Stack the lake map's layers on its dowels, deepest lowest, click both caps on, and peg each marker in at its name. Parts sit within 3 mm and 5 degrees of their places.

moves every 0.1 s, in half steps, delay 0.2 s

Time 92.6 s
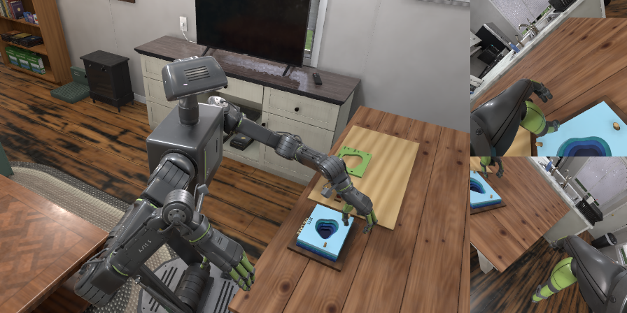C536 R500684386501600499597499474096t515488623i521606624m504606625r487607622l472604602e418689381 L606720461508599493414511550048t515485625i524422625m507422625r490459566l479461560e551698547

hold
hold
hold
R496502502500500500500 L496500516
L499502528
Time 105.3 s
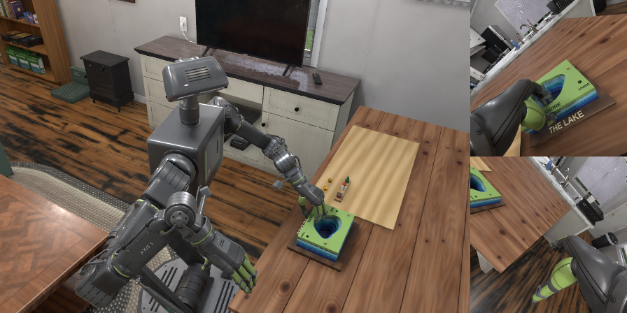C536 R501685386500600499597500474096t515488623i521606624m504606625r487607622l472604602e418689381 L573729480511599489414515549019t516468623i523433625m506434625r490457556l478458551e541716570

L496502502
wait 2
Lt501493498i500503499m500504498
L496500502t500501500i500501500m500501500
Lt500502500i500498500m500498500
L496496502t500504500i500496500m500496500
L498490504t500509501i500493500m500493500r500501502l500501501
L499480508500502500500t500510501r500503503l501503503
L506468521500504502500i500497500r500502506l500501504e517472508
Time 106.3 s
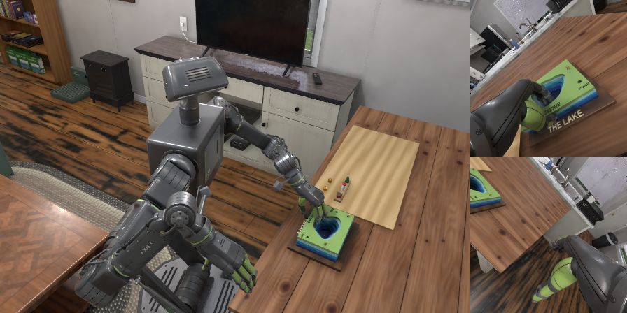C536 R501685386500600499597500474096t515488623i521606624m504606625r487607622l472604602e418689381 L573730480511599490414515549024t516470623i524431625m507431625r490457556l478458551e541716569

L516460536502508502500t499504500m500499500r500501504l500501503
L527466561502514502500r500500503l500499504
L537478583504518504500r500500502l501501504
L545490602504522504500r500500502l501501504
L550496610504524504500r500500502
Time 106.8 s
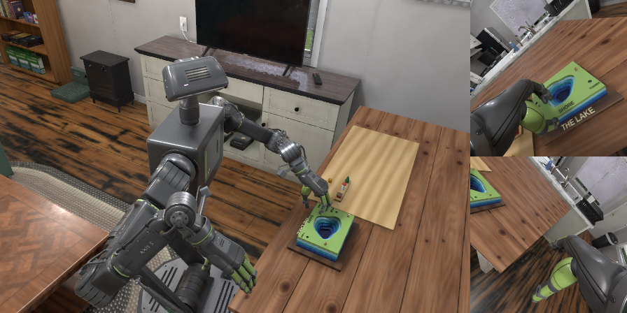C536 R501685386500600499597500474096t515488623i521606624m504606625r487607622l472604602e418689381 L576722485510599490416514553039t515480624i524426625m507426625r490460561l478460555e543710577

L554500617506524505500r500500502
R496498502 L552500614506524505500r500500502
L552502614506524505500r500500502
L552506614506524503500
L550514612506524503500
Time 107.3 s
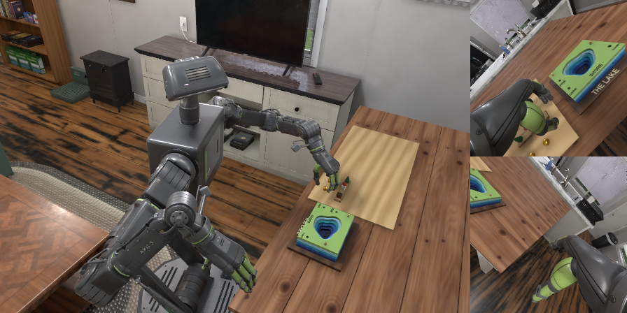C536 R501685386500600499597500474096t515488623i521606624m504606625r487607622l472604602e418689381 L591720516503600494431507572039t515480624i524426625m507426625r490460565l479461559e535700602

L543524603506522503500
L533540582504518500500
L522552557504514500500
L511550531
L501542512
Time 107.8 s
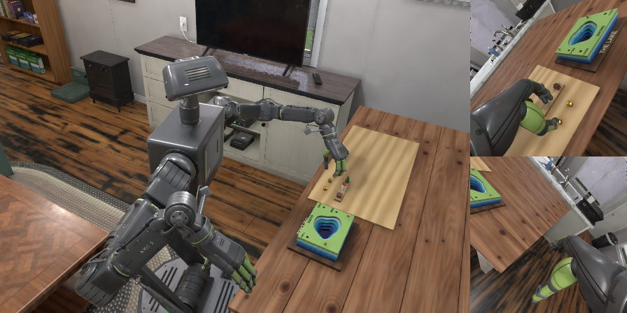C536 R501685386500600499597500474096t515488623i521606624m504606625r487607622l472604602e418689381 L603725543500600498447501585039t515480624i524426625m507426625r490460566l479461559e529694611

L497528506500500498500
L496516504
L498508502
hold
L496504502
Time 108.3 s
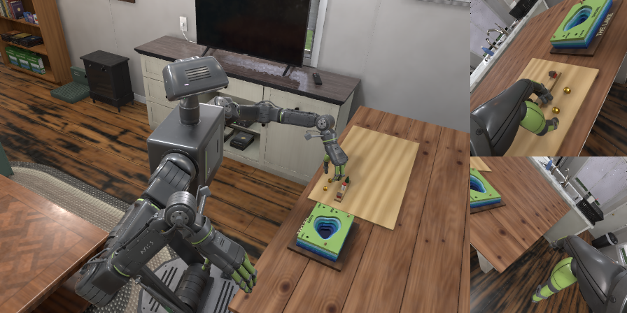C536 R501685386500600499597500474096t515488623i521606624m504606625r487607622l472604602e418689381 L605735547500600500451500587039t515480624i524426625m507426625r490460566l479461559e528697611

hold
hold
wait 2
L496512504t500496500i500504500m500505500
L496524504
L496524504i500504500m500505500
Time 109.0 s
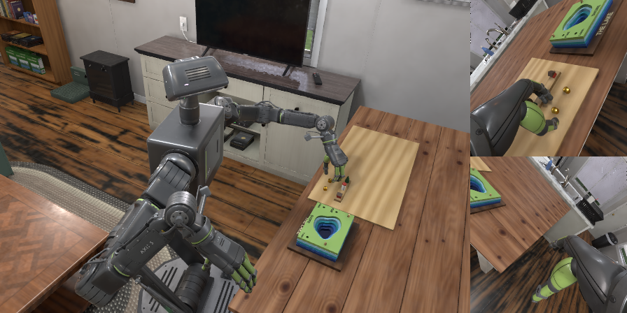C536 R501685386500600499597500474096t515488623i521606624m504606625r487607622l472604602e418689381 L605735547500600500450500587039t515480624i524426625m507426625r490460566l479461559e528697611

L496516504t500497500i500504500m500503500
Lt500501500i500500501m499500500
Lt501490498i500504499m500505498r500500499l500500499
Lt500498500i500502500m500501500r499500500l500500501
Lt501490498i499507498m500505498r500500499l500500499
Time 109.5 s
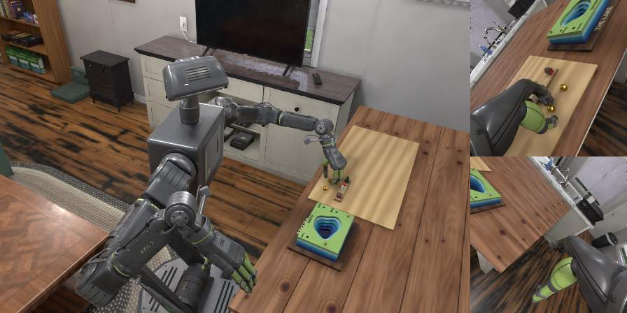C536 R501685386500600499597500474096t515488623i521606624m504606625r487607622l472604602e418689381 L605740547500600500450500587029t515476624i524431625m506432625r490460566l479461559e527698611

Lt499500501i500504500m500503501r500500501l500500501
Lt499499501
Lt499501502i501502501m500502502
Lt500498501i500503501m500504501
Lt500496500i500504500m500505500
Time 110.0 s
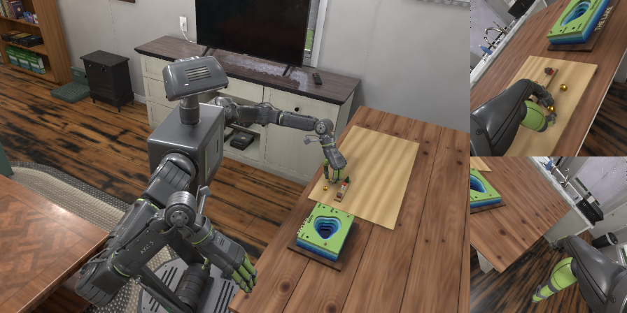C536 R501685386500600499597500474096t515488623i521606624m504606625r487607622l472604602e418689381 L605740547500600500450500587018t515470624i523437625m506437625r490460566l478461560e527698611

Lt500494500i500505500m500506500
Lt500495500i500506500m500506500
Lt500500499i500505500m500501500
Lt500494498i499502499m500504498
Lt501487496i499503498m500506497r500500497l501500497
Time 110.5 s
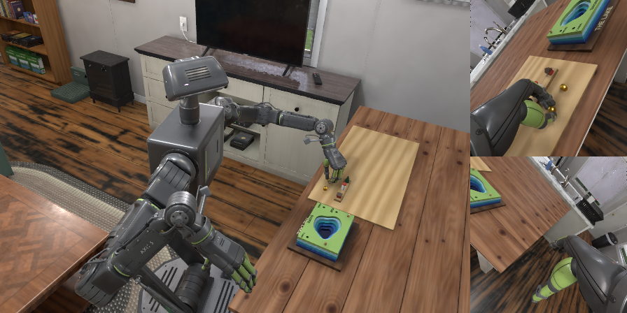C536 R501685386500600499597500474096t515488623i521606624m504606625r487607622l472604602e418689381 L605740547500600500450500587011t515467625i524441626m506441626r490460566l478461560e527698611

L498500502t501485496i499504498
L498490502t501489497i499504499r500500497
L498474504m499506497r500500497l501500497
L496454504r500500497
L496438498i499505498r500500497
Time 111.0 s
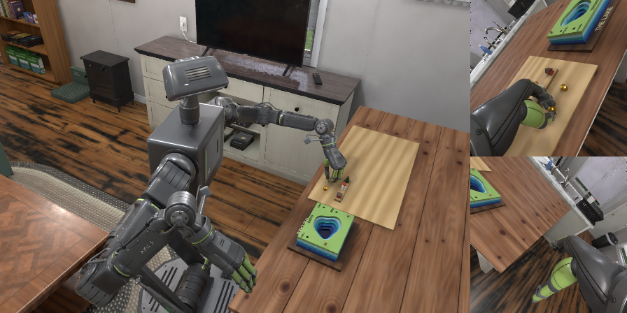C536 R501685386500600499597500474096t515488623i521606624m504606625r487607622l472604602e418689381 L605739547500600500450500587008t515465624i524443625m507442626r490460563l479461557e528698611

L498428478498494498500r500500497l500500498
L499430450498490500500
L499454413500486500500r500499497l500500498
L501478383500482500500
L500494369500480500500
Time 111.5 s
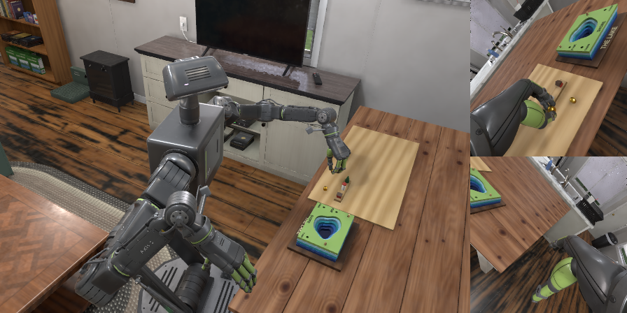C536 R501685386500600499597500474096t515488623i521606624m504606625r487607622l472604602e418689381 L605723542500600499447501585007t515465624i524443625m506443626r490460559l479461554e532694609

L500498369500480500500m500505498r499499499l500499499e565510386
L500500373500480498500
L499500379500480498500
L498502393498482500500t500488496i499505498m500506497r500499499l500499499
L498504409498484500500t501487496i499506498m500507497
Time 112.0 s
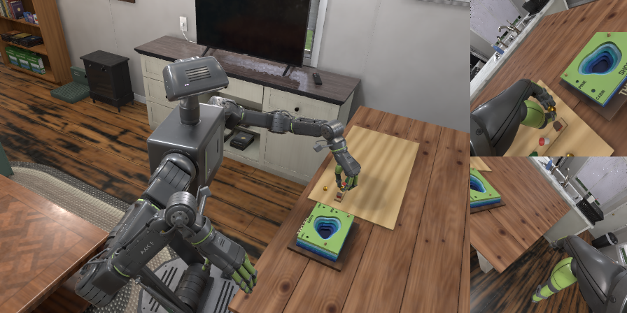C536 R501685386500600499597500474096t515488623i521606624m504606625r487607622l472604602e418689381 L606720511500600500434500576007t515465624i524443625m506443626r490459557l479460552e546697587

L499506432498488498500t500489496i499505498m500506497r500498499l500499499
L499506454500492498500t501489497
L497508474l500499500
L495508487498498500500
L496506496498498500500
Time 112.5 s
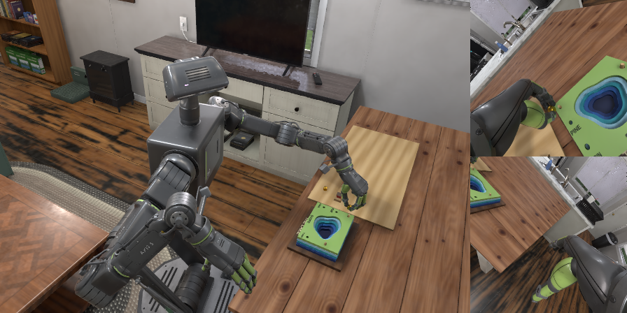C536 R501685385500600499597500474096t515488623i521606624m504606625r487607622l472604602e418689381 L607720486501600500424501565007t515465624i524443625m507443626r490457556l478459551e551697568

hold
hold
hold
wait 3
L496508502500500496500
L494514501501500492500
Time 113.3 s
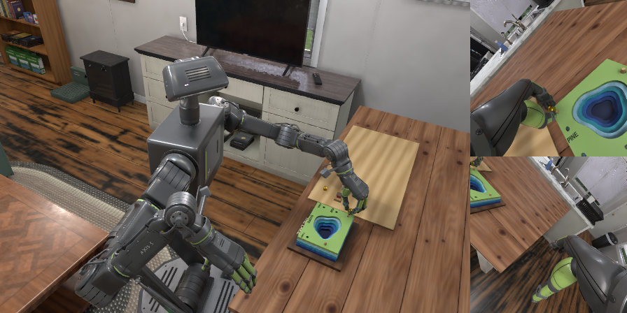C536 R501685386500600499597500474096t515488623i521606624m504606625r487607622l472604602e418689381 L607722483501600499423501564007t515465624i524443625m507443625r490457556l478458551e552698566

L494514501
L496510504500500498500
L496510504
L496512504
L496512502
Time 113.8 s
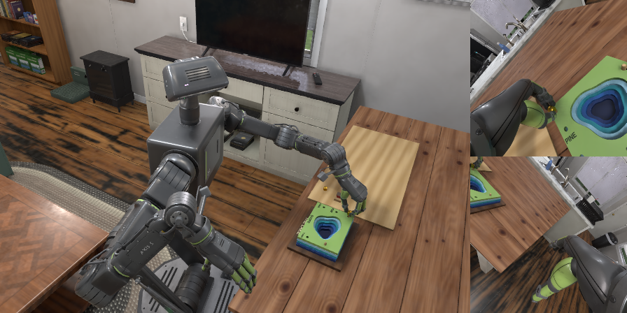C536 R501685386500600499597500474096t515488623i521606624m504606625r487607622l472604602e418689381 L607724482504600500423503564007t515465624i524443625m507443625r490457556l478458551e551700566

L496510504
L496506502
hold
hold
hold
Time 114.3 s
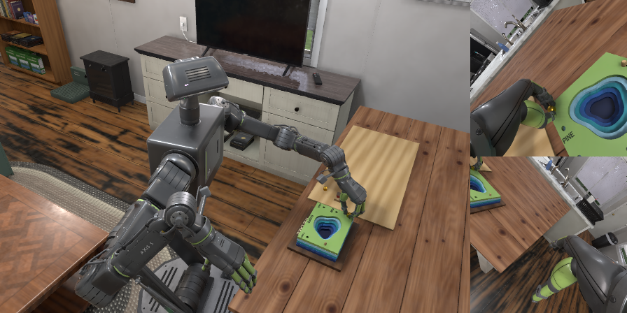C536 R501685386500600499597500474096t515488623i521606624m504606625r487607622l472604602e418689381 L607727483504600500423503564007t515465624i524443625m507443625r490457556l478458551e550701567

Lt501494498i499503499m500503499
L496498504t500499500i500501500m500501500
Lt500502500i500498500m500498500
L498496504t500504500i500496500m500496500
L498486502t500510499i500489499m500489499r500501502l500501501
L498476502t500510500i500488500m500488499r500500504l501502505
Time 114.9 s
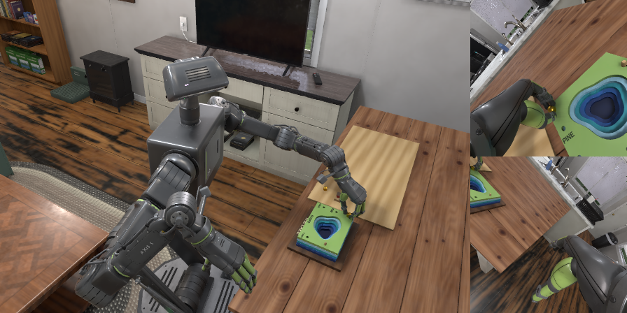C536 R501685386500600499597500474096t515488623i521606624m504606625r487607622l472604602e418689381 L607726483504600500423503564011t515467625i524442625m507441626r490457556l478458551e550701567

L507476495500500502500t500506500i500492500m500493500r500501505l500501503
L517484490500500504500r500503505l501501505
L524492486499500506500r500503504l501501504
L521500488499500506500r500502503
L511504495r500500502l500501502
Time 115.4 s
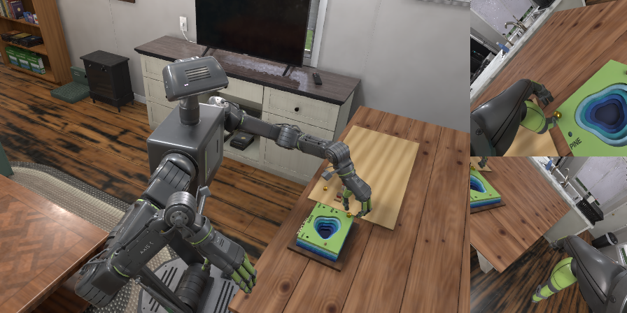C536 R501685386500600499597500474096t515488623i521606624m504606625r487607622l472604602e418689381 L610722481502600500423502564031t515476624i524430625m507430626r490459562l478460556e552698564

L500510500r500500502
L496516504l500500501
L496522504r500499501
L496530504r500499501
L496540504
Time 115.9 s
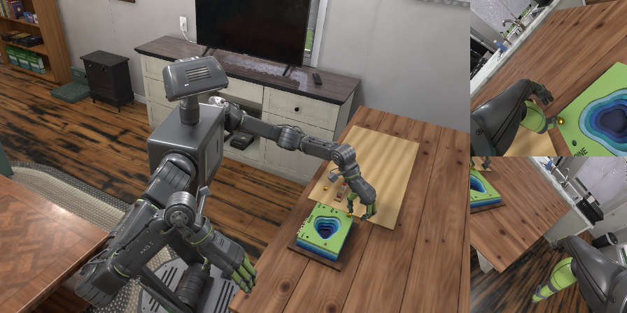C536 R500685386500600499597500474096t515488623i521606624m504606625r487607622l472604602e418689381 L612723479500600500423500564031t515476624i524430625m507430626r490460565l478461559e553697560

L495540506
L495538506t502499501
L497526506
L497514506e504492480
L495504506
